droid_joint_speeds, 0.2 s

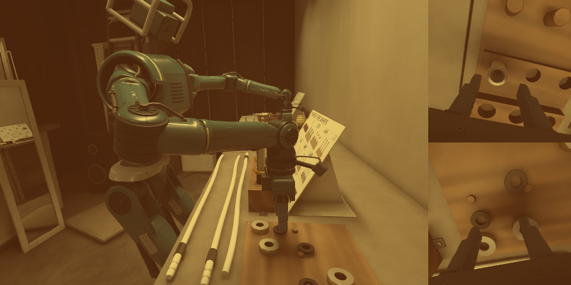R joints 58 60 -72 100 -107 82 38, 444 -314 64, 0 1 -100, 1 -100 -1, 54. L joints 90 53 -109 61 -80 73 6, 540 458 106, 1 0 -100, 0 -100 0, 52. Torso joints 416. Base. Camera 394 -874 388, -18 96 -23, 98 16 -7

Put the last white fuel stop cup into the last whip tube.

[0.00, 0.00, 0.00, 0.00, 0.00, 0.00, 0.00, 0.51, -0.06, -0.03, 0.01, -0.06, 0.01, -0.05, -0.04, 0.53, 0.000, 0.000, 0.000, 0.00]
